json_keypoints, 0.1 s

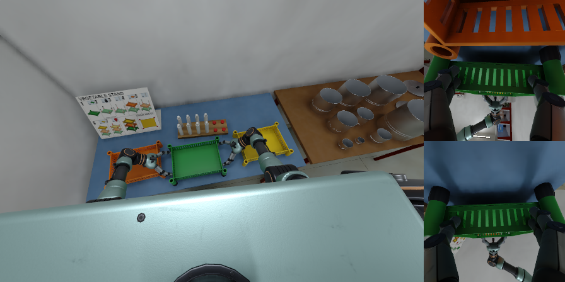R 432 -105 73, -10 71 -70, -99 -13 2, 121, tips 0 -70 145, 12 68 147, -12 69 146. L 406 219 72, 1 -72 -69, 100 3 -2, 121, tips 0 70 146, 12 -68 147, -12 -69 146. Base. Camera 115 -6 899, 45 -5 -89, -11 -99 0
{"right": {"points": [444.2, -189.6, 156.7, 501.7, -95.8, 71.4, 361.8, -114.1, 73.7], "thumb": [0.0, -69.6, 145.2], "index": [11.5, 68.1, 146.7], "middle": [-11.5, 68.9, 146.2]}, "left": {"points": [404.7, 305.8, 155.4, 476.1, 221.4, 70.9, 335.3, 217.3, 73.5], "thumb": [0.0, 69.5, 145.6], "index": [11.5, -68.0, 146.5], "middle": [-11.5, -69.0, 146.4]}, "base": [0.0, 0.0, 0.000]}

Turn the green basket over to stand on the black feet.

{"right": {"points": [444.6, -189.0, 155.9, 495.5, -95.3, 71.4, 368.3, -111.8, 73.8], "thumb": [0.0, -63.9, 147.0], "index": [11.5, 67.7, 147.1], "middle": [-11.5, 56.1, 149.1]}, "left": {"points": [406.0, 306.9, 155.5, 472.2, 221.2, 72.0, 341.1, 217.8, 74.5], "thumb": [0.0, 65.1, 146.3], "index": [11.5, -68.1, 146.7], "middle": [-11.5, -59.0, 148.4]}, "base": [0.1, 0.0, 0.000]}
